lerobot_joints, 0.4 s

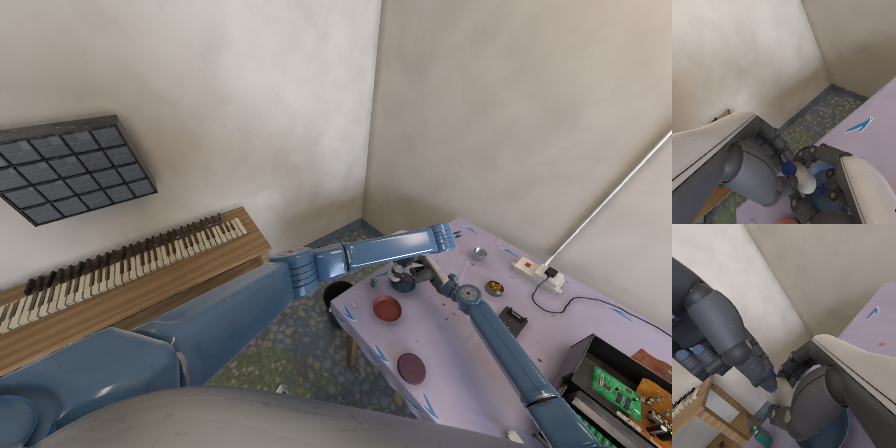R joints 13 29 -23 81 98 -30 5, 774 -161 838, 12 92 -37, 99 -13 0, 38, tips 23 35 176, 34 94 178, 9 95 177, -14 61 80, -31 60 72. L joints 58 -6 -75 67 18 -102 102, 772 -158 894, 0 0 -100, -78 -63 0, 20, tips 23 -45 177, 34 -90 178, 8 -84 177, -14 -61 80, -31 -59 72. Torso joints 487. Camera 143 10 1609, 75 12 -65, 15 -99 0
{"right_j1.pos": 13.3, "right_j2.pos": 29.1, "right_j3.pos": -22.8, "right_j4.pos": 81.0, "right_j5.pos": 97.8, "right_j6.pos": -29.6, "right_j7.pos": 4.7, "right_grip.pos": 28, "right_thumb_x.pos": 23.2, "right_thumb_y.pos": 35.0, "right_thumb_z.pos": 175.8, "right_index_x.pos": 33.6, "right_index_y.pos": 94.1, "right_index_z.pos": 178.2, "right_middle_x.pos": 8.7, "right_middle_y.pos": 94.5, "right_middle_z.pos": 177.5, "right_ring_x.pos": -14.2, "right_ring_y.pos": 61.0, "right_ring_z.pos": 79.8, "right_little_x.pos": -31.4, "right_little_y.pos": 59.7, "right_little_z.pos": 72.4, "left_j1.pos": 58.0, "left_j2.pos": -5.7, "left_j3.pos": -75.5, "left_j4.pos": 67.3, "left_j5.pos": 17.6, "left_j6.pos": -101.7, "left_j7.pos": 102.4, "left_grip.pos": 15, "left_thumb_x.pos": 23.0, "left_thumb_y.pos": -45.4, "left_thumb_z.pos": 176.7, "left_index_x.pos": 34.4, "left_index_y.pos": -90.2, "left_index_z.pos": 177.9, "left_middle_x.pos": 8.2, "left_middle_y.pos": -83.9, "left_middle_z.pos": 177.0, "left_ring_x.pos": -14.4, "left_ring_y.pos": -61.2, "left_ring_z.pos": 79.5, "left_little_x.pos": -31.5, "left_little_y.pos": -59.2, "left_little_z.pos": 72.4, "t1.pos": 486.8}

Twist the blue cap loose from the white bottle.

{"right_j1.pos": 13.2, "right_j2.pos": 29.0, "right_j3.pos": -22.8, "right_j4.pos": 81.1, "right_j5.pos": 97.8, "right_j6.pos": -29.5, "right_j7.pos": 4.3, "right_grip.pos": 17, "right_thumb_x.pos": 25.8, "right_thumb_y.pos": 76.7, "right_thumb_z.pos": 161.1, "right_index_x.pos": 30.3, "right_index_y.pos": 71.6, "right_index_z.pos": 170.6, "right_middle_x.pos": 8.0, "right_middle_y.pos": 74.1, "right_middle_z.pos": 168.9, "right_ring_x.pos": -14.5, "right_ring_y.pos": 60.6, "right_ring_z.pos": 79.9, "right_little_x.pos": -30.6, "right_little_y.pos": 59.3, "right_little_z.pos": 72.4, "left_j1.pos": 60.0, "left_j2.pos": -0.5, "left_j3.pos": -79.5, "left_j4.pos": 73.5, "left_j5.pos": 21.4, "left_j6.pos": -92.7, "left_j7.pos": 93.1, "left_grip.pos": 31, "left_thumb_x.pos": 22.4, "left_thumb_y.pos": -33.6, "left_thumb_z.pos": 176.5, "left_index_x.pos": 33.9, "left_index_y.pos": -100.9, "left_index_z.pos": 177.9, "left_middle_x.pos": 8.7, "left_middle_y.pos": -99.4, "left_middle_z.pos": 177.3, "left_ring_x.pos": -14.4, "left_ring_y.pos": -57.5, "left_ring_z.pos": 86.8, "left_little_x.pos": -30.0, "left_little_y.pos": -55.6, "left_little_z.pos": 77.6, "t1.pos": 487.4}
